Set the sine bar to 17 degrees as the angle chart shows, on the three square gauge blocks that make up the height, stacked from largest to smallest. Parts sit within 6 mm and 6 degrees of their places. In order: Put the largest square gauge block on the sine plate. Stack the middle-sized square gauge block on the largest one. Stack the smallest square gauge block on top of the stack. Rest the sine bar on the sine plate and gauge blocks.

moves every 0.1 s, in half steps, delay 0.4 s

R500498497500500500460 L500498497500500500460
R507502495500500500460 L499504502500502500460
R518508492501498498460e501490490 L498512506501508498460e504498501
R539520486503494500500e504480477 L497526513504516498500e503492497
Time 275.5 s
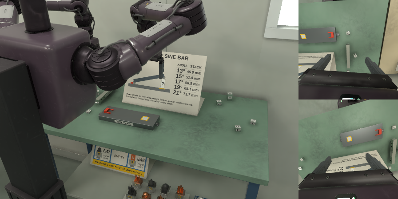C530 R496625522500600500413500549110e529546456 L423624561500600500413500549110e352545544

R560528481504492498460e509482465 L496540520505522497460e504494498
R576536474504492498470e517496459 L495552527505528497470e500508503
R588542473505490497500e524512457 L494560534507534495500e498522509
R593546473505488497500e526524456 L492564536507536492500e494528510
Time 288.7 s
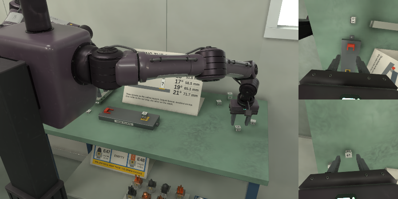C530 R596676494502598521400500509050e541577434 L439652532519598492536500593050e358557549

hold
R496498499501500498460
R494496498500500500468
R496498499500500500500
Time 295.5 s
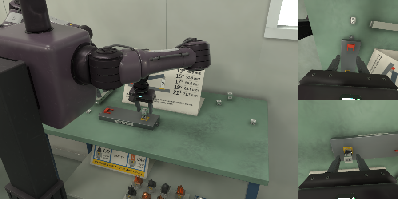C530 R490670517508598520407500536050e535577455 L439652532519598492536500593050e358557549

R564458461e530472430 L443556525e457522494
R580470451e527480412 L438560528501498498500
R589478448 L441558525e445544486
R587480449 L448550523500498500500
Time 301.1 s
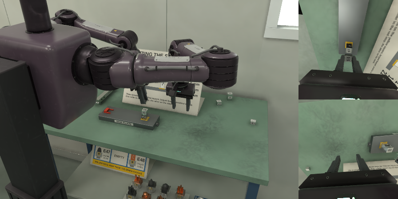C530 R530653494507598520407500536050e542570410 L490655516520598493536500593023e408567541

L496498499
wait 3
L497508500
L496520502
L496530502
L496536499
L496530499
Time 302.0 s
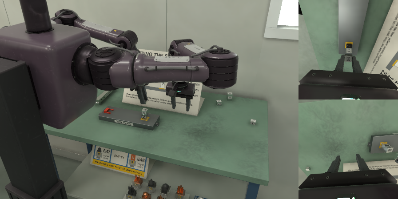C530 R530652494507598520407500536050e542570410 L490656516520598493536500593023e407567541

L497520500
L497512500
L497508497502502501527
hold
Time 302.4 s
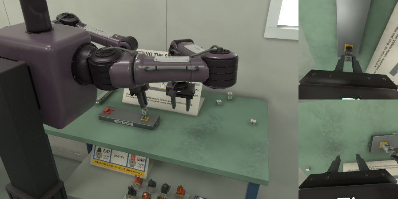C530 R530653494507598520407500536050e542570410 L490663516520598492536500593023e408571541

L497500497500500500500
L497500500
hold
hold
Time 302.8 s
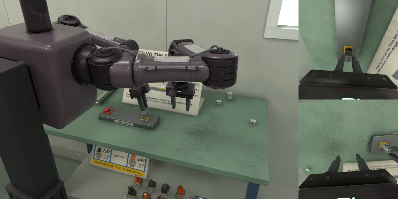C530 R530652494507598520407500536050e542570410 L490665516519598493537499593023e409572540

hold
hold
L494486500500498500500
L489476506500496500500
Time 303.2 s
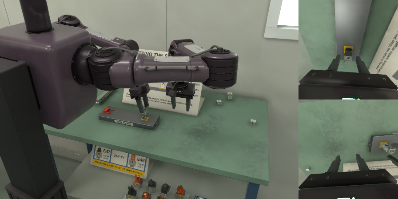C530 R530653494507598520407500536050e542570410 L490666516519598493536500593050e409573540

L476476524500486500500
L463484542500476503500e470490516
L451494556500470503500e460490521
Re500500506 L446502562500466503500
L442506563502464504500
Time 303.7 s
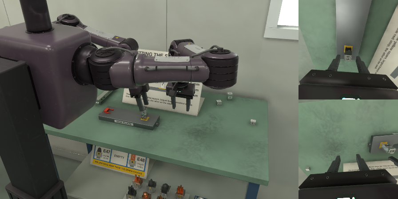C530 R530653494507598520407500536050e542570410 L488663517519598493534500594050e406571542

L442506563500464506500e457500515
L443500565499466504500
L439504563499466504500
L436504564500464506500
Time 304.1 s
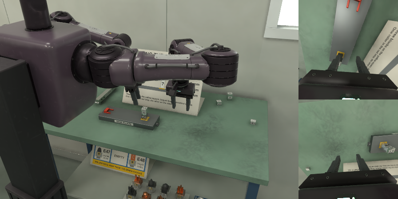C530 R530653494507598519407500536050e542570411 L478662530518598498510500599050e395571547

L437504562500464506500
L437502562499464504500
L437502562498466506500e463496505
L443504559498466506500
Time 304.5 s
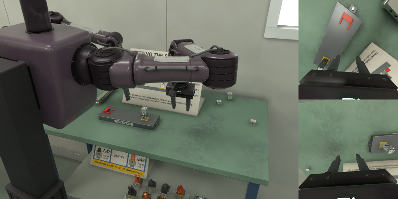C530 R530652494507598520407500536050e542570410 L466663544514599502483500599050e384571550

L448506556499464504500
L452508551499464504500
L456508550496464505500
L462512546496466505500
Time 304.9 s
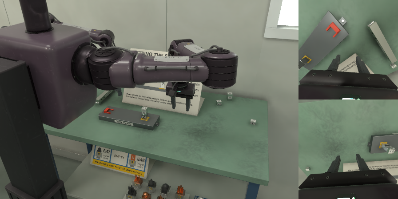C530 R530652494507598520407500536050e542569410 L452664559509599504457500590050e375571551

L466514545497466503500
L469516542497464503500
L473516540497464503500
L478516534497468503500
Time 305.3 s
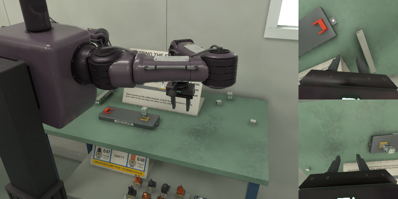C530 R530653494507598520407500536050e542570410 L443666570505600504434500575050e371573552

L482514529496472502500
L486510522497478500500
L490508515499484502500
L492506509499490502500
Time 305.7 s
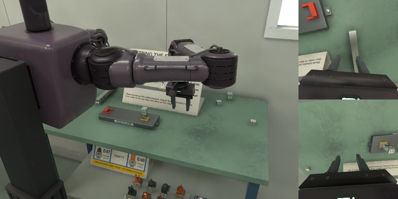C530 R530652494507598520407500536050e542570410 L437669579502600502418500557050e371575552

L493502508500494500500
L495500503500496500500
L496500502500496500500
hold
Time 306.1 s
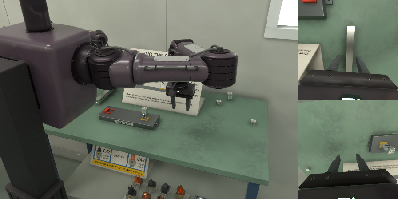C530 R530652494507598520407500536050e542570410 L434672584500600500409500541050e373578551

hold
hold
L498508499e510500498
L498520499500498500500e517506499
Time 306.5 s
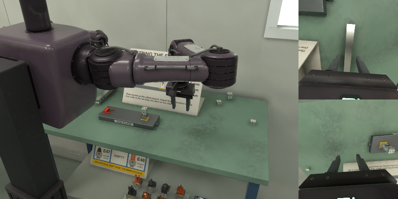C530 R530652494507598520407500536050e542570410 L434673585500600500408500538050e373578551

L497532500
L497540500501500498460
L498536499501500498460
L497524497500500500460
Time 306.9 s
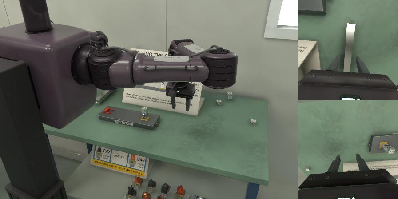C530 R530653494507598520407500536050e542570410 L434675586500600500407500538050e374578551

L497512497
L498502499500500500460
L498498499501500498468
L497498497
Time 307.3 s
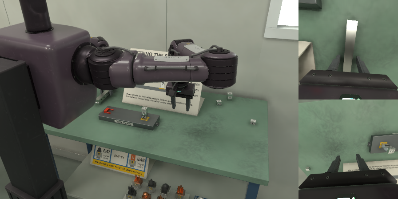C530 R530652494507598520407500536050e542570410 L434683586500600500407500537046e376582551

hold
hold
hold
hold
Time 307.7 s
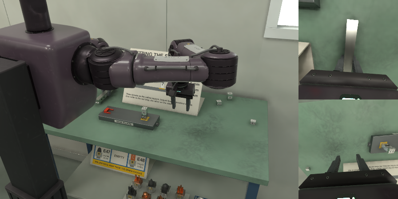C530 R530653494507598520407500536050e542570410 L434683586500600500407500538024e376583551

L495488490500502500500
L493478481503506500500
L489466467504514498500
L485456450504524495500
L480454435505530497500e446472501
R497498497 L478456428505534497500e455472500
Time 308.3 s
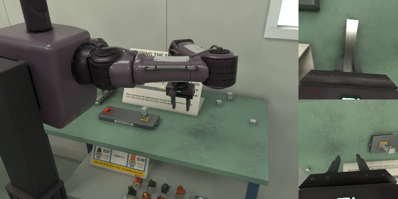C530 R530653494507598519407500536050e542570410 L433682584500600501408499540024e373582551

L483460426505534497500e460480497
L487462430504534495500e464486495
L496466432504534495500e474486496
L506468436504536495500e486486498
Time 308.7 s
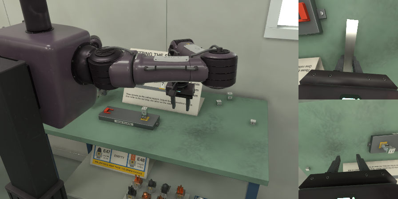C530 R530652494507598520407500536050e542570410 L429674571503600505419500559024e361576551

L517468441504536493500e496486502
L525472445504534493500
L535474448502534494500
L544476453502534494500
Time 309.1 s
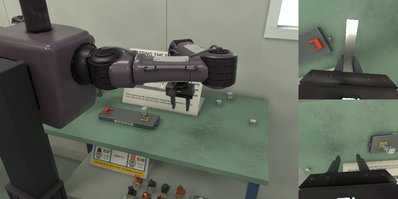C530 R530652494507598519407500536050e542570410 L429667556508599507438499578024e354573550

L551478457504534493500
L555480458504534493500
L557482460501534493500e549496505
L557484462501534493500e550494504
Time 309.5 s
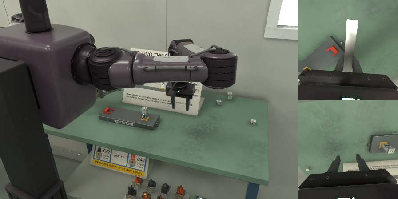C530 R530652494507598520407500536050e542570410 L436663545515599506461500592024e357571551

L553486464501536493500e544494501
L549490466501534493500e540500500
L548494467499534492500e538502499
L543494469498534493500e540502497
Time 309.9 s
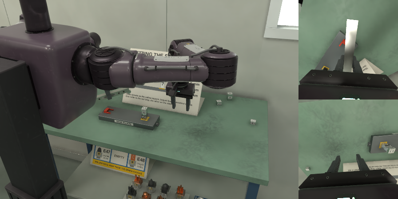C530 R530652494507598520407500536050e542570410 L448660538520598504483500599024e364571551

L535498472500532494500e531504498
L531500477500528494500e530504497
Re500500506 L522500482498522496500e524502497
L513496488500514497500e514500499
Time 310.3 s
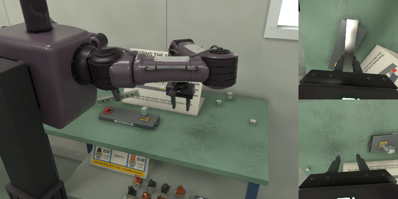C530 R530652494507598520407500536050e542569410 L461660529525597496514500599024e375571551

L508496491500510497500e510500501
Re500496506 L505496494500508497500e510500498
L501496496e507496498
L500494497500502500500e504498501
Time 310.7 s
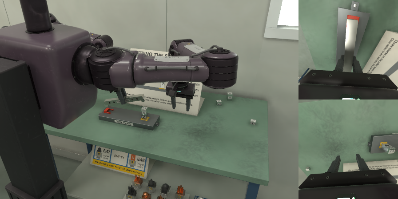C530 R530653494507598520407500536050e542570410 L467661525527596491531500595024e380572551

L498494499
L497500497
hold
L496496499
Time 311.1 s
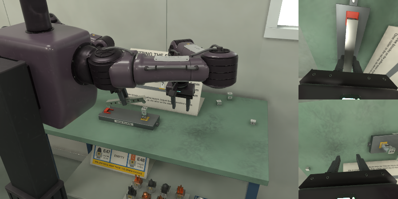C530 R530653494507598520407500536050e542569410 L468662525527596490535500594024e381571551

hold
hold
hold
L496506499500502497500
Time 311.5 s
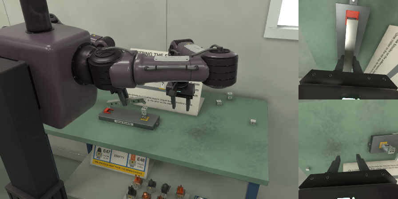C530 R530653494507598520407500536050e542569410 L468663524527596490535500594024e382572551

L496518499
L494522500498502499500
L496516499
L496510499
L497510497500500500526
L497508497
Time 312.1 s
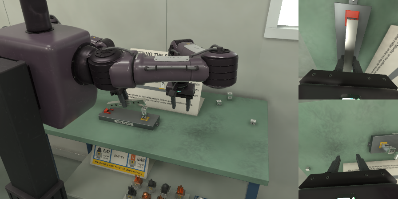C530 R530653494507598520407500536050e542569410 L468666524527596490536500593024e381575551

hold
hold
hold
hold
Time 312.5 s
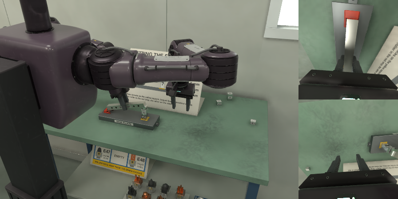C530 R530652494507598520407500536050e542569410 L468669525527596490537500593024e382576551

hold
hold
hold
L494488500
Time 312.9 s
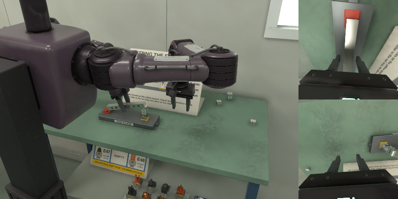C530 R530653494507598520407500536050e542569411 L468670524527596489537500593050e382576551

L490476502
L484456500
L480440493e479464503
L478426483
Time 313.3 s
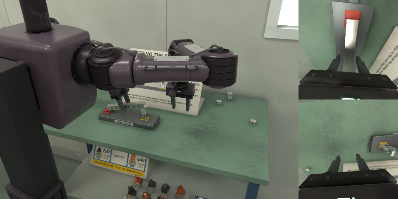C530 R530653494507598520407500536050e542569410 L468669524527596489537500593050e381576551

L476420473
L477426472
L480438474
L486456480500500500500
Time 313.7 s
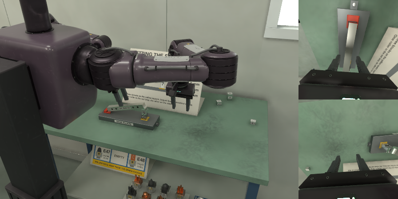C530 R530653494507598520407500536050e542569410 L465659524528595489536500593050e378571551

L491472486
L494486492
hold
hold
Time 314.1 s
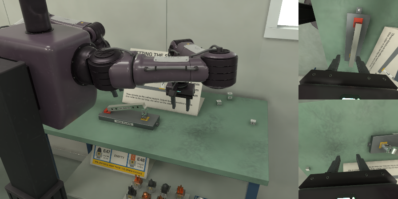C530 R530652494507598520407500536050e542570410 L460643518528595489536500593050e373563551

L499506507500502500500
L501516514
L506532524500504500500e507508501
L510544531500506500500
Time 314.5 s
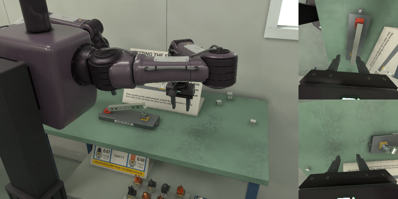C530 R530653494507598520407500536050e542570411 L460642517528595489536500593050e373562551

L513552528500506500500
L513554519500504500500
L509542508
L506528500
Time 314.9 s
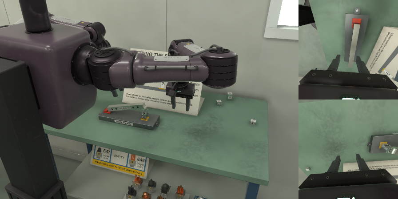C530 R530652494507598520407500536050e542569411 L462648522527596488539500592050e374564551

L503516497
L501508498
L498504499
hold
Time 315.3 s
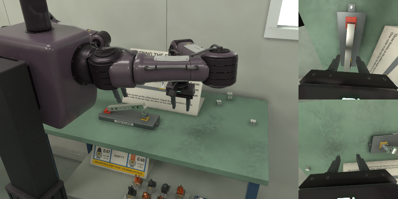C530 R530653494507598520407500536050e542569410 L464658525526596488541501591050e377570551

hold
hold
L500506497500502500500
L503518497
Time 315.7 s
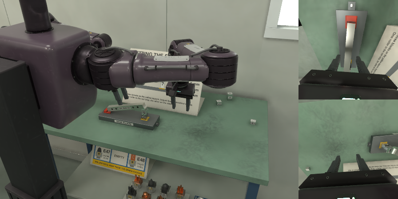C530 R530653494507598520407500536050e542569410 L465660524527596488541500591050e378571551

L507532495
L510540495501500498500
L507536492
L503524497
L500510497
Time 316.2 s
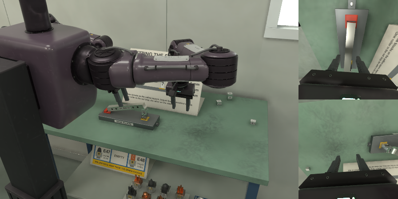C530 R530652494507598520407500536050e542569411 L466664524526596488542500591050e380573551

hold
hold
L497498500500500500460
L497498500500500500460
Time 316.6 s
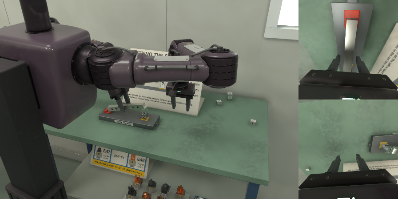C530 R530653494507598520407500536050e542569411 L468670523527596488542500591050e382577550

L498498499500500500460
L498498499500500500460
L497498500500500500467
Le503494500
hold
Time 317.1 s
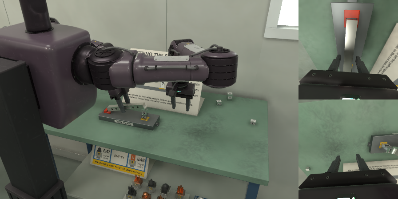C530 R530653494507598520407500536050e542569411 L468669523527596488542500591033e382576550

hold
hold
hold
hold
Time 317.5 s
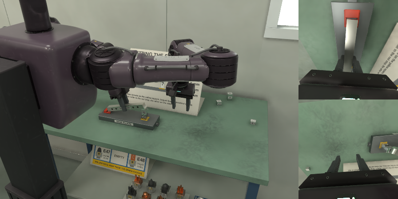C530 R530652494507598520407500536050e542569411 L468669523526596488542500591024e382576550

L497492500
L497484500
L499482502501498498500
L500482503501494498500
L499488504501492498500
L497494503500492500500
L497502500
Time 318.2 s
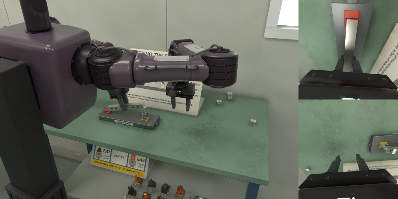C530 R530653494507598519407500536050e542569411 L468668523526596488541500591024e382575551

L497504500
L497504500
L497500500
L496494499
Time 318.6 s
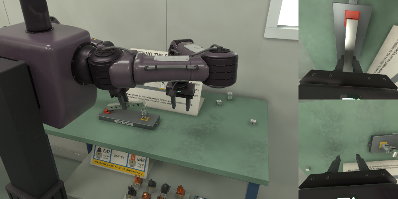C530 R530652494507598520407500536050e542569410 L468668524527596490536500593024e382576551

L496500499500500500526
hold
hold
hold
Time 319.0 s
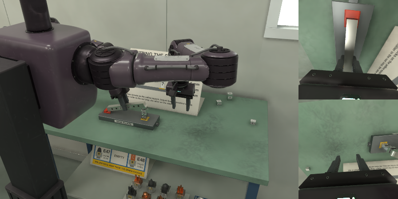C530 R530653494507598520407500536050e542569410 L468669524527596489536500593024e382576551

hold
hold
hold
hold
hold
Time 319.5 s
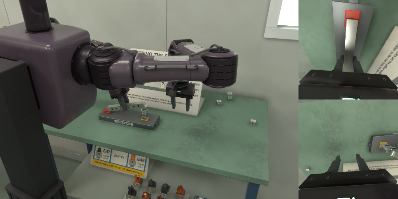C530 R530653494507598520407500536050e542569411 L468669524527596489536500593042e382576551

hold
L494488500
L490474502
L485456505
L479438503e476462503
L476422494
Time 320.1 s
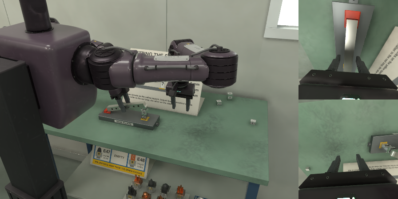C530 R530653494507598520407500536050e542569411 L467669525527596489536500593050e381576551

L475416486
L478426473
L485440466500500500500
L490458472
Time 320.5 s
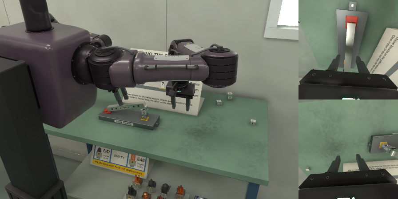C530 R530652494507598520407500536050e542569411 L464656525527596490536500593050e376569551

L492472482
L494488489
hold
hold
